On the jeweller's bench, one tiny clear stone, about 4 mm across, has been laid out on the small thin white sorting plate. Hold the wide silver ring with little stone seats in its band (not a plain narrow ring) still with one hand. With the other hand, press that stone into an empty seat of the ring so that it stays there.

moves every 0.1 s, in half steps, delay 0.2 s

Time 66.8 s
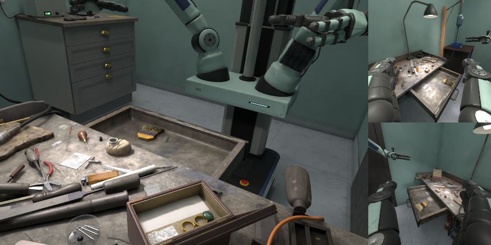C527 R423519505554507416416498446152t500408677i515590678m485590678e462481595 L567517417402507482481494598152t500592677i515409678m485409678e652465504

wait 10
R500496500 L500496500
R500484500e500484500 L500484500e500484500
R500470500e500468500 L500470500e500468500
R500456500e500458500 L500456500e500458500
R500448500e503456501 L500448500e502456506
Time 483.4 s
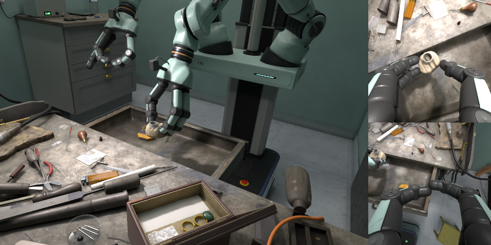C527 R443559459481582446406500534033t500493658i515506659m485590678e490441551 L483582403473590466434508574045t500534676i515467678m485467678e555476484

L449504466
L451508467
L456512467
L462514474
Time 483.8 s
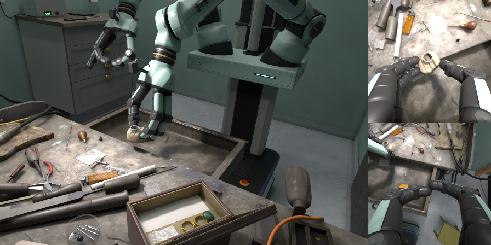C527 R443559459481582446406500534033t500493658i515506659m485590678e490441551 L474583397473590466434508574045t500534676i515467678m485467678e550491479

L473512480
L483508489
hold
hold
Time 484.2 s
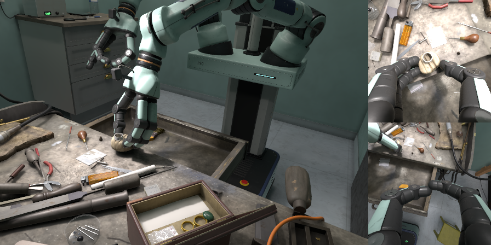C527 R443559459481582446406501534033t500493658i515506659m485590678e490441551 L467586392473590466434508574045t500534676i515467678m485467678e548505476

hold
hold
L500500500
L500504500
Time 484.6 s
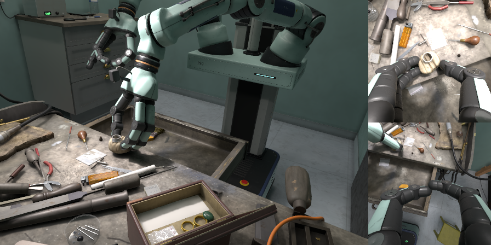C527 R443559459481582446406501534033t500493658i515506659m485590678e490441551 L466586392473590466434508574045t500534676i515467678m485467678e548505476

L500510500
L500510500
L500508500
L502506499
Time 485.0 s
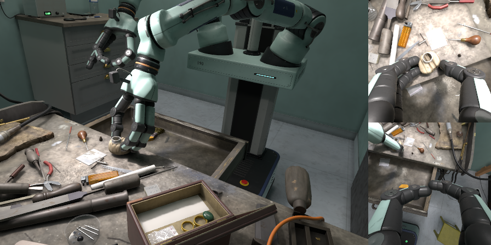C527 R443559459481582446406501534033t500493658i515506659m485590678e490441551 L466588392473590466434508574045t500534676i515467678m485467678e548507476

L502506499
L500504500
L500504500
L500504500
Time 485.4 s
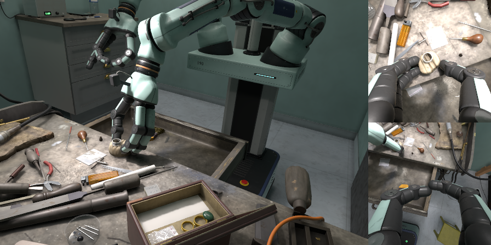C527 R443559459481582446406501534033t500493658i515506659m485590678e490441551 L466589392473590466434508574045t500534676i515467678m485467678e548507475

hold
L500500500
hold
hold
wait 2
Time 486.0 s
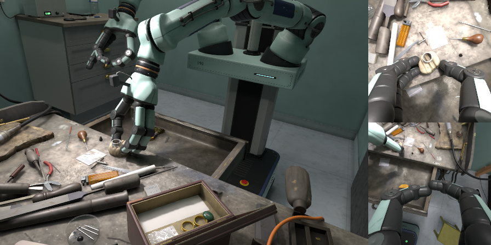C527 R443559459481582446406501534033t500493658i515506659m485590678e490441551 L466589392473590466434508574045t500534676i515467678m485467678e548507475

hold
Rt500490500i500511501m500488502 L500498500t500491498i500506499m500506499
Rt500478501i500524501m500452492 Lt500496500i500503500m500503500
Rt500473502i500524502m500448484 Lt500501500i500499500m500499500
Rt500476507i500524507m500467488
Rt500483511i500516511m500495500 Li500499500m500499500
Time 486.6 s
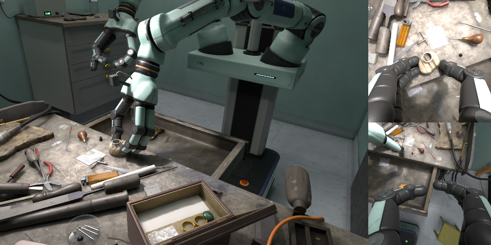C527 R443559459481582446406501534040t500474660i515525661m485548673e490441551 L466589392473590466434508574046t500535677i515466678m485466678e548507475

Rt500486515i500515515m500508511 Lt500501500i500499500m500499500
Rt500488511i500512511m500509510 Lt500502500i500498500m500498500
Rt500489506i500511506m500510505 Lt500507500i500494500m500494500
Rt500489502i500511502m500510502 Lt500509500i500491500m500491500
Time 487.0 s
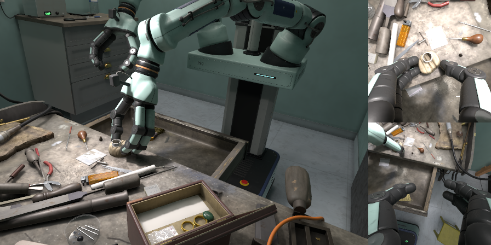C527 R443559459481582446406501534072t500452675i515546676m485547676e490441551 L466589392473590466434508574050t500537677i515465678m485465678e548507475

Rt500489500i500511500m500511500 Lt500509500i500491500m500491500
Rt500489500i500512500m500511500 Lt500505500
Rt500489500i500512500m500512500
Rt500489500i500512500m500512500
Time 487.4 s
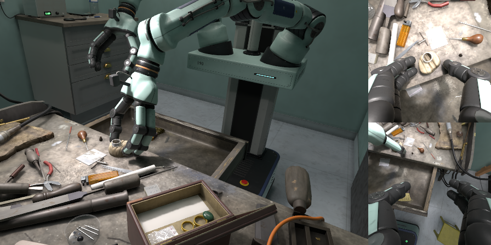C527 R443559459481582446406501534098t500439677i515559678m485559678e490441551 L466589392473590466434508574068t500546677i515456678m485456678e548507475

Rt500488500i500511500m500512500
Rt500488500i500511500m500511500
Rt500490500i500511500m500511500
Rt500490500i500511500m500511500
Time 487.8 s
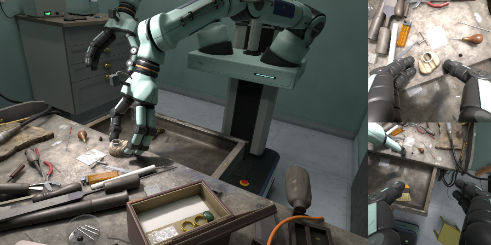C527 R443559459481582446406501534127t500424677i515574678m485574678e490441551 L466589392473590466434508574069t500547677i515455678m485455678e548507475

Rt500490500i500511500m500511500
Rt500491500i500509500m500509500
Rt500494500
hold
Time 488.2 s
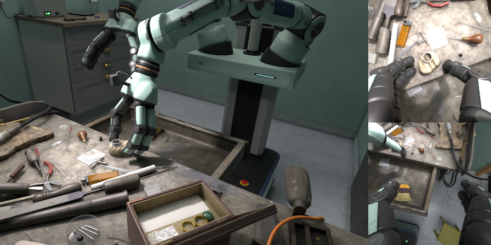C527 R443559459481582446406501534152t500411677i515589678m485589678e490441551 L466589392473590466434508574069t500547677i515455678m485455678e548507475

hold
L503490503
L504476505
L506462511
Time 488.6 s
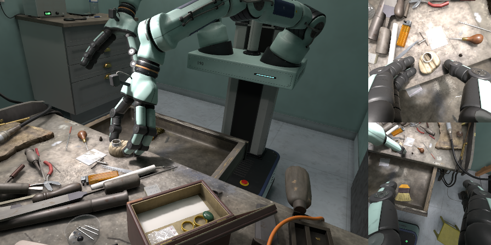C527 R443559459481582446406501534152t500408677i515591678m485591678e490441551 L467589392473590466434508574069t500547677i515455678m485455678e548506476

L512454515
L524450519499498503500
L534448523
L544452526500498504500
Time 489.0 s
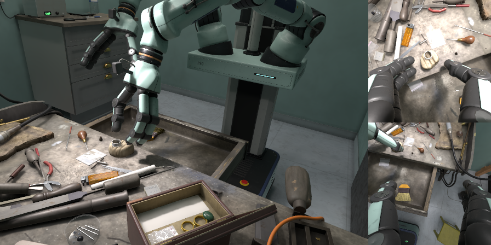C527 R443559459481582446406501534152t500408677i515590678m485591678e490441551 L470578395472589465433508574069t500547677i515455678m485455678e549493479

L552462525498498507500
L561470526498498507500
L566472529498496507500
L569470530498496507500
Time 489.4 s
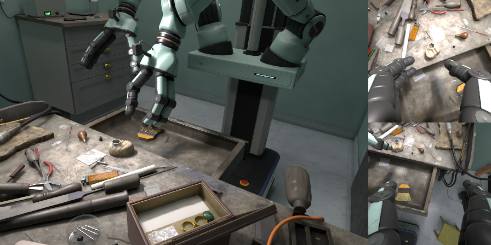C527 R443559459481582446406501534152t500408677i515590678m485591678e490441551 L480571400468587463432506573069t500547677i515455678m485455678e557472484

L573470530498496507500
L573470530499496509500
L571470531497496510500
L568472528496496508500
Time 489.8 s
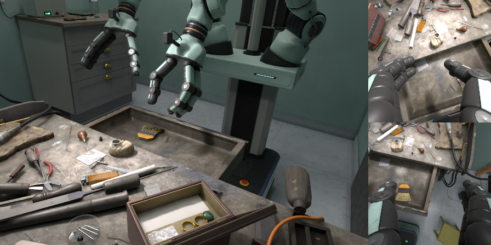C527 R443559459481582446406501534152t500408677i515590678m485591678e490441551 L497564407463584460429502571069t500547677i515455678m485455678e570456488

L553478523498498505500
L535486515
L517494506
L505498502
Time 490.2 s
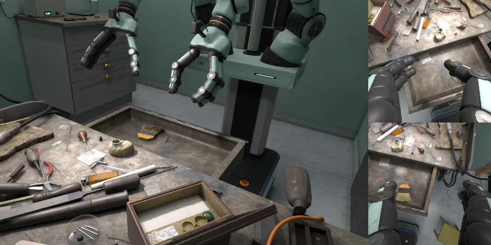C527 R443559459481582446406501534152t500408677i515590678m485591678e490441551 L507559411460582458428501570069t500547677i515455678m485455678e580446491

hold
hold
L500500500501500502500
hold
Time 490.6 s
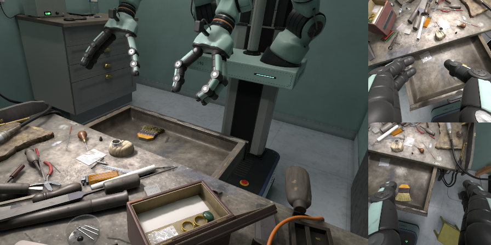C527 R443559459481582446406501534152t500408677i515590678m485591678e490441551 L507559412460582459428501570069t500547677i515455678m485455678e581446492

hold
hold
hold
hold
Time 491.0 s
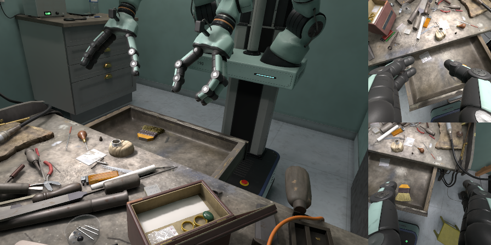C527 R443559459481582446406501534152t500408677i515590678m485591678e490441551 L507559412460582459428500570069t500547677i515455678m485455678e581446491

hold
hold
hold
hold
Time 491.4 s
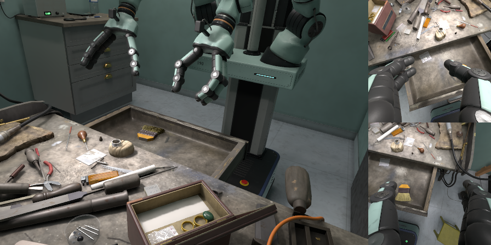C527 R443559459481582446406501534152t500408677i515590678m485591678e490441551 L507559412460582459428500570069t500547677i515455678m485455678e581446491

hold
hold
hold
hold
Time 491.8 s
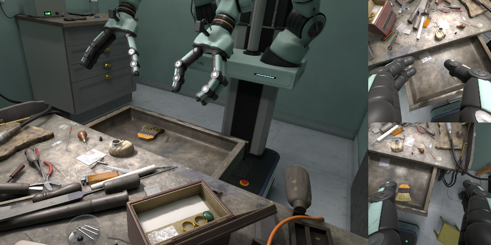C527 R443559459481582446406501534152t500408677i515590678m485591678e490441551 L507559412460582459428500570069t500547677i515455678m485455678e581446491

done
